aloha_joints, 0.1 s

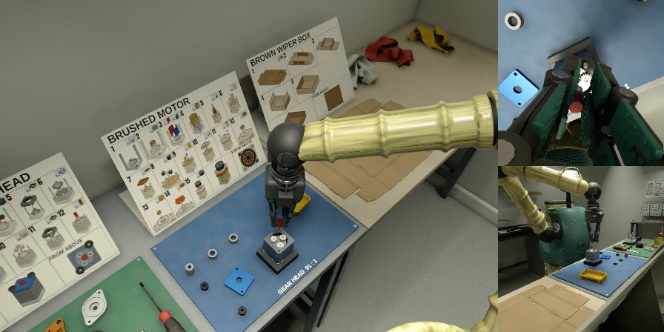R joints 157 34 42 122 -45 -69 80, 557 -135 152, 2 0 -100, -42 -91 -1, 13. Torso joints 448. Camera 113 147 890, 61 -28 -74, -40 -92 1
[2.738, 0.601, 0.731, 2.123, -0.777, -1.201, 1.396, 0.12, 0.448]

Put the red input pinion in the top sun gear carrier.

[2.754, 0.601, 0.725, 2.140, -0.763, -1.196, 1.428, 0.08, 0.448]
